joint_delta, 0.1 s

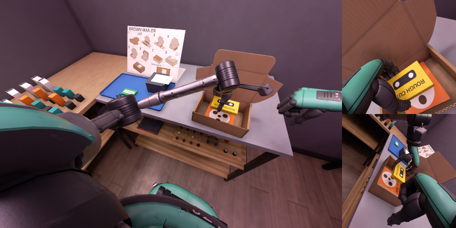R joints 69 64 -61 100 115 -61 -61, 503 -184 945, 14 18 -97, 11 98 19, 16, tips 12 2 126, 20 32 79, 6 34 78, -9 31 73, -19 32 68. L joints 60 21 -58 103 24 -92 58, 537 9 903, 1 0 -100, -100 3 -1, 63, tips 15 -6 125, 21 -85 125, 4 -85 125, -13 -85 122, -27 -81 109. Torso joints 237. Base. Head 26 45. Camera 129 35 1282, 54 31 -78, 44 -90 -6

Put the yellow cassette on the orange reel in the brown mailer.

R500500500500500500500499t500500500i500500500m500499500r499500501l501500500 L479501488479480536502485t501470496i500517498m500509499r500504500l500500500 B500500500
